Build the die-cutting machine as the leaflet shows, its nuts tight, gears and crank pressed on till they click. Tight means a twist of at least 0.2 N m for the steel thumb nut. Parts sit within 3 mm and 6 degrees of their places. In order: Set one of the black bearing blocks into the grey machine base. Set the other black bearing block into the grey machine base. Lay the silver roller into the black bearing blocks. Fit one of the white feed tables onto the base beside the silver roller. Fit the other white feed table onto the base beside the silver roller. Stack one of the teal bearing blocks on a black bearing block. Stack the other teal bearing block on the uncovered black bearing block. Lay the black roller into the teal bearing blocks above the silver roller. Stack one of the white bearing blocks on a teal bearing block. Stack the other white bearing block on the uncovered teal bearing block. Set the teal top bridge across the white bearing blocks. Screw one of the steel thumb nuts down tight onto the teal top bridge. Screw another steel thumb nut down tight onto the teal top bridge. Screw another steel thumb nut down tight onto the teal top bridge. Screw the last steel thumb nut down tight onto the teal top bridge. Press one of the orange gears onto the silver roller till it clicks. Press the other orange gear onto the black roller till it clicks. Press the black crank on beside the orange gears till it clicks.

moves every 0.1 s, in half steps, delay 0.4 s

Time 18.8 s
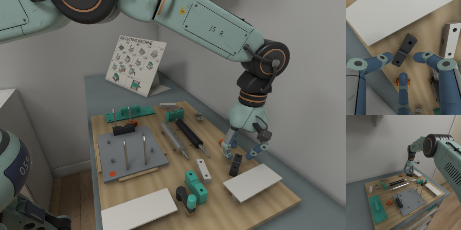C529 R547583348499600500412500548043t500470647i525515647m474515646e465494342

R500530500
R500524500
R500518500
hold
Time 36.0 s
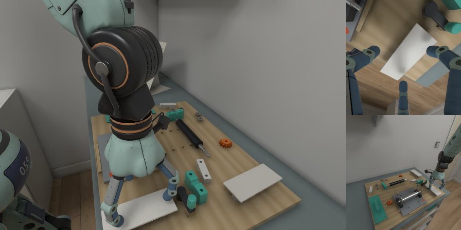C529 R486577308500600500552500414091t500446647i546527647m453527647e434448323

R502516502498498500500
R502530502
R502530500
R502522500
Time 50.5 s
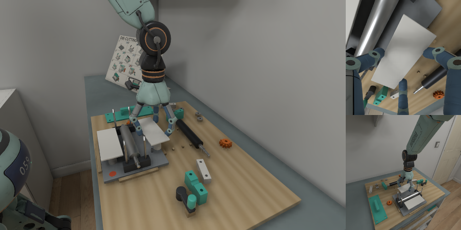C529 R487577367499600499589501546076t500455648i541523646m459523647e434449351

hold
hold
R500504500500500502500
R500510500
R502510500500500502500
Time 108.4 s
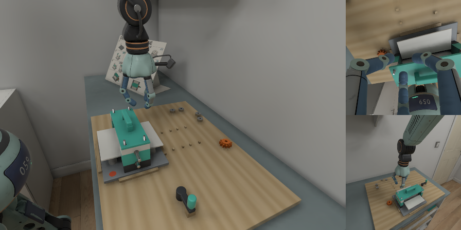C529 R479562381501600506471506404036t500474647i523513646m477513647e420441353

R532534563498424498500
R532532563498424498500
R532532565500424498500
R532534563500424496500
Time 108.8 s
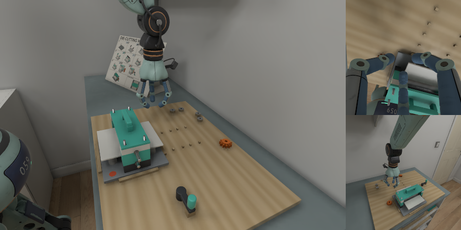C529 R486570395498600504529504404036t500474646i523513646m478513647e430450362

R534534563500422496500
R533530561500426496500
R527528555500434498500
R520522542500448498500
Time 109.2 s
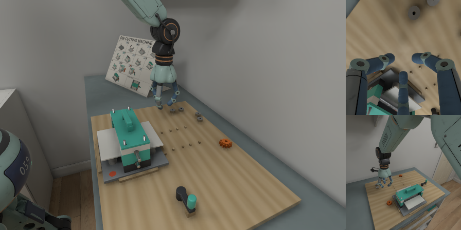C529 R494577408497600501576503435036t500474646i523513646m478513647e437461371

R515516530502464498500
R509508515502482498500
R502502504500494498500
R500498500
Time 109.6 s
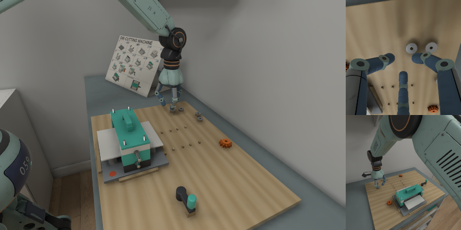C529 R500583421499600499599501485036t500474646i523513646m478513647e442474380

hold
R500502500m501499500
R500516500t500504499i495498499m505497498
R500530500t500501500i500501500m501500500
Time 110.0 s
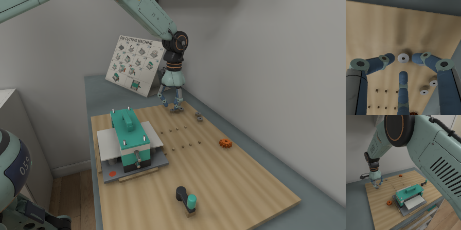C529 R503586425500600500600500502036t500474646i523513646m478513647e443478382

R502532500t500503499i496498499m504498499
R502524500t500500501i501500501m499501501
R500512500
hold
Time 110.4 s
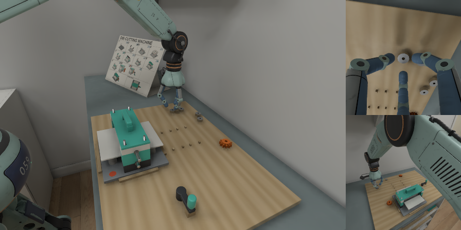C529 R503587425500600500600500502034t500475646i522512646m479512646e444478382

hold
hold
Rt500506500i495497500m504497500
hold
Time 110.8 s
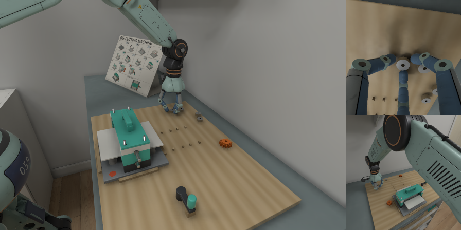C529 R503592426500600500600500502031t500476647i521512647m480511646e445481383

Rt500506500i495497500m505497500
Rt500506500i495497500m505497500
Rt500501500i495497500m502499500
Rt500504498i496498498m504498498
Rt500507496i492496495m508495495
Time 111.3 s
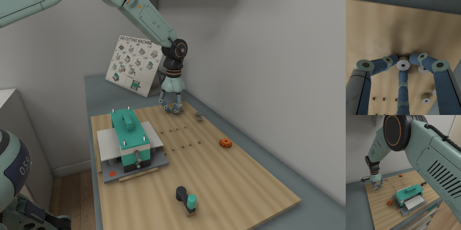C529 R503592426500600500600500502023t500481647i517510647m483510647e445481383

Ri492496495m509495495
R500498498
R499480492500492500500
R496462480500480500500
R490458459500458500500
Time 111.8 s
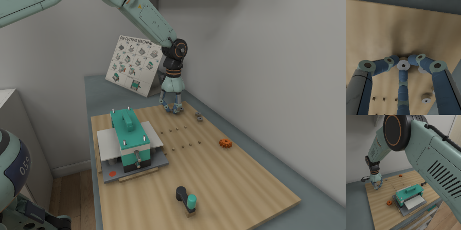C529 R503592426500600500600500502020t500483647i516509647m484509647e445481383

R485466438500438502500
R484470430500426502500
R485472426500424500500t500507497i491495495m510494495
R484474428500426500500t500508496i490494494m511494494
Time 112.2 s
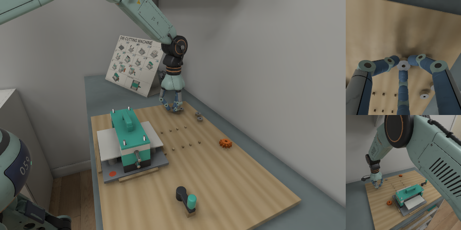C529 R502588424500600500600500509019t500483647i515509646m484509647e444477381

R485474426498424500500i489494495m512493494
R482476428498424500500
R482474428498424502500i490495495
R485474426498424502500
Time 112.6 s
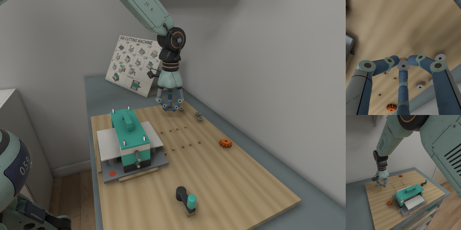C529 R499581409500600501583500556019t500483647i515509646m484509647e441466373

R484474428498424500500
R484474428500424500500
R482474428500424500500
R484476428498426502500
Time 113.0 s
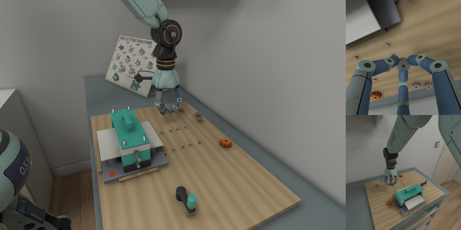C529 R495576394500600500540500592019t500483646i515508646m484509646e437456364

R485474426498424500500
R485474426498424500500
R484474428498424500500
R484478430498424500500
